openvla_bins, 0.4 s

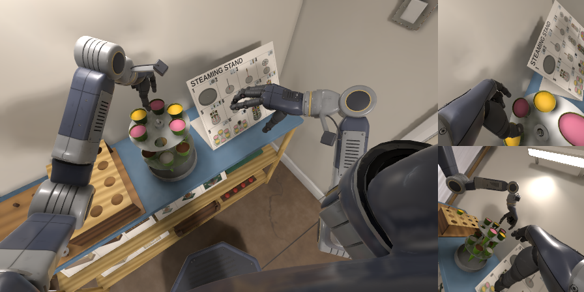R 87 -77 550, -55 30 78, -78 -52 -35, 96, tips 15 -12 123, 21 106 124, 4 106 125, -13 107 122, -28 104 102. L -209 -150 625, -1 55 84, -3 84 -55, 44, tips 15 -6 124, 15 -86 125, 6 -43 72, -10 -40 64, -21 -39 58. Base. Camera 734, 0 -54 -84

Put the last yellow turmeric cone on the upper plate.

128 128 128 128 128 128 255 128 128 128 128 128 128 128 128 128 128 128 128 128 128 128 79 174 108 129 116 108 117 128 128 128 128 128 128 128 128 129 128 128 129 128 128 129 128 128 128
